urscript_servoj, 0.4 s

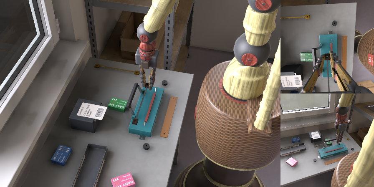R joints 10 0 48 109 -1 23 -94, 422 -70 893, 0 -1 -100, -100 9 0, 19. Torso joints 262. Camera 233 1126 2098, 13 -68 -72, -99 -17 -1
servoj([0.1725, -0.0025, 0.8400, 1.8983, -0.0187, 0.4024, -1.6374])
rq_move(218)
set_torso([0.262])

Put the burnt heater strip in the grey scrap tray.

servoj([-0.0848, 0.0875, 0.7877, 1.7783, 0.0036, 0.4896, -1.4134])
rq_move(231)
